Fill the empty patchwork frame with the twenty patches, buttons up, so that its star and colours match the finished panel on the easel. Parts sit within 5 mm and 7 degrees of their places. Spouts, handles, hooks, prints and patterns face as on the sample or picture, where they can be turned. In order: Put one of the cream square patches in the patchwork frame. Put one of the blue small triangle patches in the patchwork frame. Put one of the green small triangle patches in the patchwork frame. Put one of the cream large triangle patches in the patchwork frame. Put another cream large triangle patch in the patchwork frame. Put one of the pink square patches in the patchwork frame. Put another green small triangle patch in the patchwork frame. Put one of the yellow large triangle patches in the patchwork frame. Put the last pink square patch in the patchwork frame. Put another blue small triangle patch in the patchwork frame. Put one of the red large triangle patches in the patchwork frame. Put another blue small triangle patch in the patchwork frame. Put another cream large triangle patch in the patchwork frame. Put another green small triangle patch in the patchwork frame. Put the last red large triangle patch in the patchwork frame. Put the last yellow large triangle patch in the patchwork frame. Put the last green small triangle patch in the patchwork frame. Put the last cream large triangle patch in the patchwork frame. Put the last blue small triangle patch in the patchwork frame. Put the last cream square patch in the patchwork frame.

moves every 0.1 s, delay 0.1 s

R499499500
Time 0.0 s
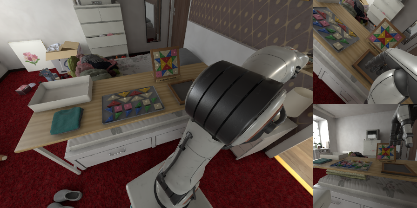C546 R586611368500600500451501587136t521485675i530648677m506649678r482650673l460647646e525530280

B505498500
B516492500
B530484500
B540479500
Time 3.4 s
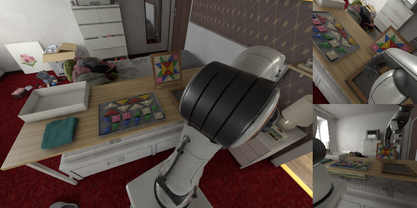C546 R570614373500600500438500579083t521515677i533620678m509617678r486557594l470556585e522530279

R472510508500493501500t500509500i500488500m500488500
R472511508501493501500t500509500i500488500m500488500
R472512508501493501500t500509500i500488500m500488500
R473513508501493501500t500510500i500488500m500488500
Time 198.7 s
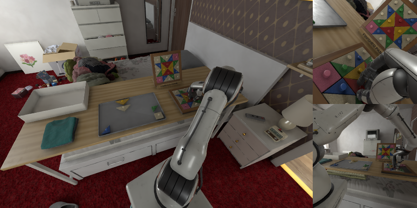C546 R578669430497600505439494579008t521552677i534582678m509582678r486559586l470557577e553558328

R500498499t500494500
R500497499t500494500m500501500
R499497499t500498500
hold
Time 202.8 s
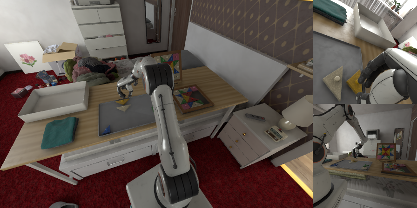C546 R436662429497600500401497512021t521545677i534588678m509588678r486557594l469556584e498560338

R486504500500497501500
R494503500501498501500
hold
hold
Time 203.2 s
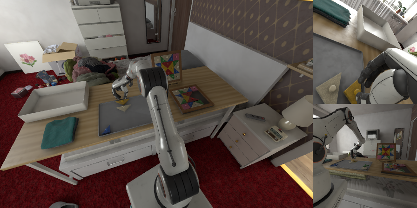C546 R430664429497600500400497508021t521545677i534588678m509588678r486557594l469556584e496563340

R501499500500500501500
hold
hold
hold
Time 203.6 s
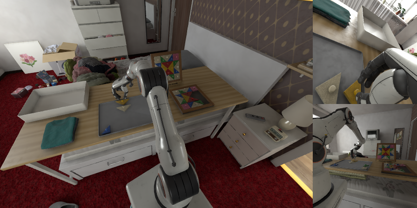C546 R430664429496600500400496508021t521545677i534588678m509588678r486557594l469556584e496563340

hold
R502499499
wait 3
R501504500
R501509501t500502500i500498500m500498500
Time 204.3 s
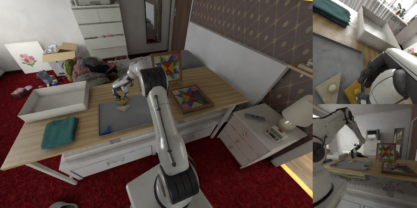C546 R431664429496600500400496508021t521545677i534588678m509588678r486557594l469556584e496563340

R501513501t501504499i500497499m500498499r500500499l501500499
R501513500t500502500i500498500m500498500r500501500l501500500
R501509499r500501500
R501505499r500500501
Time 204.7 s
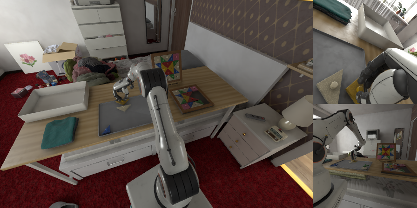C546 R431670429496600500400496508017t521548676i534585678m509586678r486557594l470556584e496565342

hold
hold
R500499500
Rt500505500i500494500m500495500
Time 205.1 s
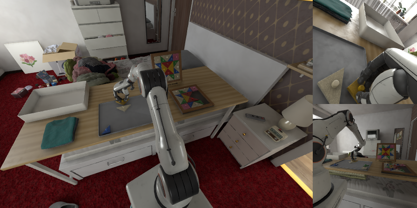C546 R431671430496600500400496508017t521547677i534585678m509586678r486557594l470556584e496566342

hold
Rt500505500i500493500m500495500
Rt500505500i500493499m500495500
Rt500500499i500498499m500495500
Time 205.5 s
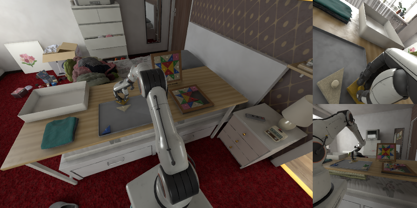C546 R431671430496600500400496508007t521551677i534580679m509581678r486557594l470556584e496566342

Rt500502499i499497499m500499499
Rt501506498i499496499m500499498r500500498l500500499
Rm500500499r500500496l500500496
Ri499497499r500500496
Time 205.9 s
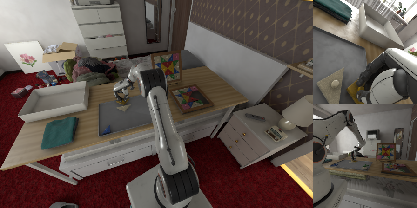C546 R431671430496600500400496508006t521552677i534577679m509580678r486557593l470556584e496566342

Rr500500496l501501496
Rm500498499r500500496l501501497
hold
Rt501505499r500501497l500501498
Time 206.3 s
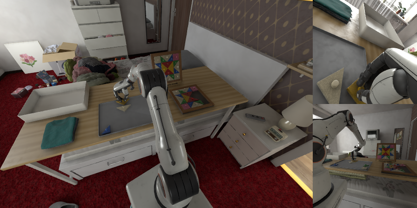C546 R431671430496600500400496508005t521552677i534578678m509580678r486557588l470557579e496566342

R501497499t501504499
R501493499r499502499
R502485499
R504475500500501500500l500499500
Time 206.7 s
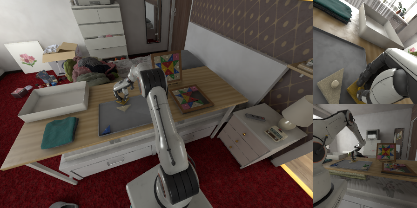C546 R431669430496600500400496508005t521552677i534578678m509580678r486558586l470558577e496565341

R510471500500503500500
R520472501500506500500
R532480502500509500500
R542488503500512500500
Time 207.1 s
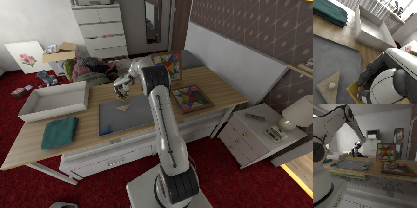C546 R437658430496600501401495514005t521552677i534578678m509580678r486559586l469557577e501557336

R550495504499513500500
R553498505499514500500
R555499505500515499500
R555499504500516499500
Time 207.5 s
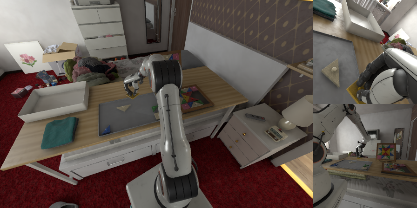C546 R459656432495600501406495534005t521552677i534578678m509580678r486559586l469557577e510550330

R555499504500516499500
R554500504500515499500
R555499505500515499500
R555499505500515499500
